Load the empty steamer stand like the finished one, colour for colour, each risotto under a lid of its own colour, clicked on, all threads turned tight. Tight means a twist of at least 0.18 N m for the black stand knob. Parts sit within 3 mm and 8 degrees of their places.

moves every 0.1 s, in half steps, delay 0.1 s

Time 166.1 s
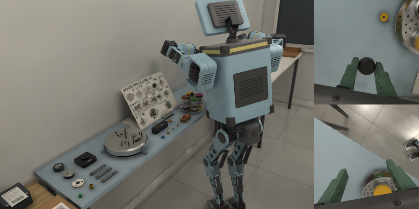C525 R672674797509600501506500400072e716617736 L568685742500600500421500438030e514605692

B517462481
B517462481
L500500498 B517463482
B516465483
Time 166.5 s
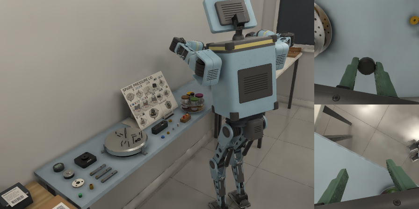C525 R694674807509600500501500400072e734617744 L586685758500600500418500443030e530606711

B515467484
B514469485
B514471486
B513473487
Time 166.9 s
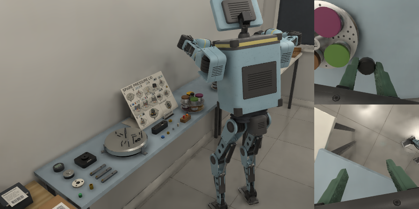C525 R715674815508600500495500400072e753617751 L605685772500600500415500448030e547606730

B511476488
B509479490
B508482491
B507485492
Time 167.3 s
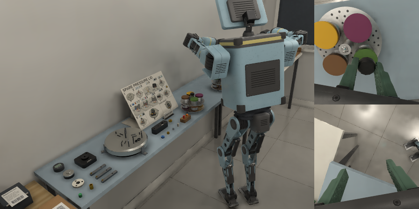C525 R727674819508600499492500400072e761617753 L615685780500600500413500450030e555606738

B506488494
B505491496
B503494497
hold
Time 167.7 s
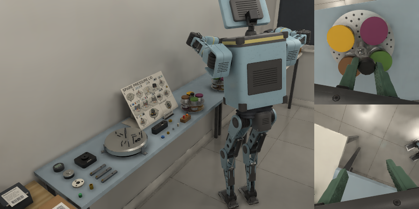C525 R734674822508600499490500400072e767617755 L622685785500600500412500452030e561606744

hold
hold
hold
hold
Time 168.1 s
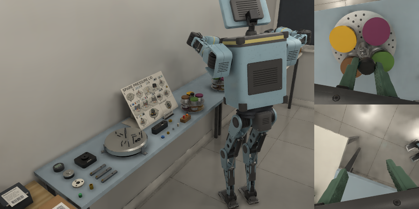C525 R735674821509600499490500401072e768617755 L623685785500600500412500452030e561605745

hold
hold
hold
L512508501
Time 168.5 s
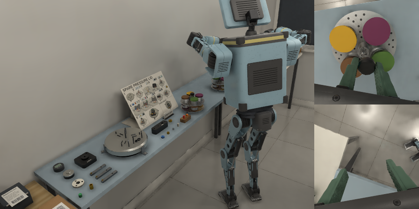C525 R735674822509600499490500400072e768617755 L623685785500600500412500452030e561606745

L524514503
L520512503
hold
hold
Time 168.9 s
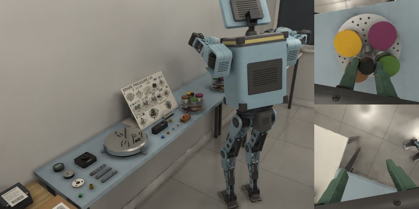C525 R735674822509600499490500400072e768617755 L626687786500600500412500452030e565607746

hold
hold
L498510496
L496518494
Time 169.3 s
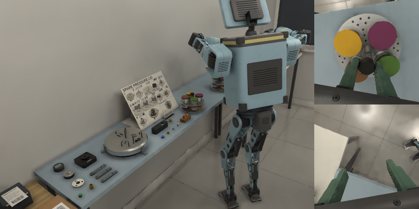C525 R735674822509600499490500400072e768617755 L626687785500600500412500452030e565607746

L496522494
L498520498
L500516500
L500514500
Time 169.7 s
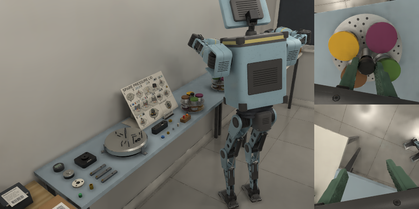C525 R735674822509600499490500401072e768617755 L625692784500600500412500452030e564610746

L500510500
hold
L500504500
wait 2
L498504498500534500500
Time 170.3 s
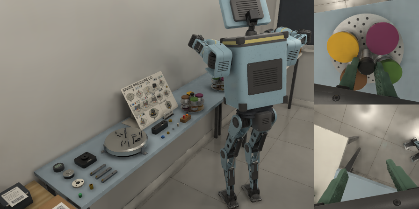C525 R735674822509600499490500401072e768617755 L625693784500600500412500452030e564610746

L498504498500572500500
L498504498498594500500
L498504498498606500500
L498504498498612500500
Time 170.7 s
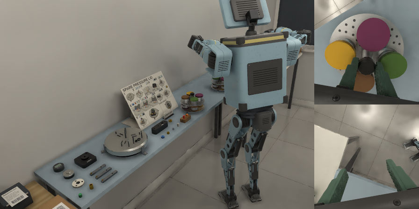C525 R735674822509600499490500401072e768617755 L625693784500600500400500494030e563612746

L498504498498612500500
L498504498498612500500e498508500
L498504498498614500500
L498504496498614500500
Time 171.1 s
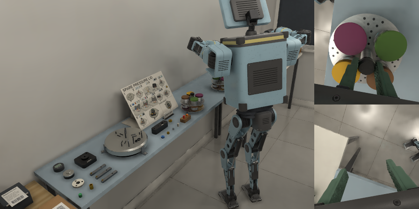C525 R735674822509600499490500400072e768617755 L625693785500600501427500569030e562614746

L500504496498612500500
L500504496498612502504
L500504496498614502500
L500504496496614500500
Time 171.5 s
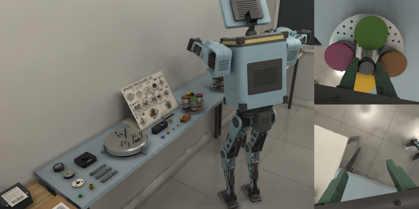C525 R735674822509600499490500401072e768617755 L625693785500600501502499600030e561616746

L500504496496612500500e500504500
L500504496496612500500
L500504496496614502500
L500504496496614502500
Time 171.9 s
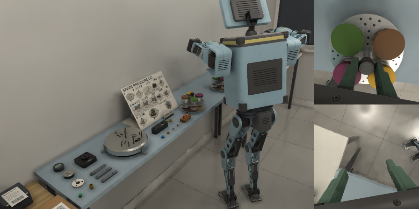C525 R735674822509600499490500400072e768617755 L625693785501600501575499566030e561617746

L500504496498614502500
L498504494498612502500
L498506494498610502500
L498506494498602502500e502502502
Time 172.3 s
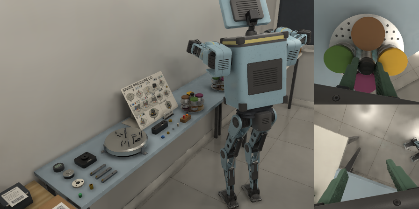C525 R735674822509600499490500401072e768617755 L625693785501600501599499489030e560619746

L498506494498586502500
L498506494498552502500
L498506494498520502500
hold
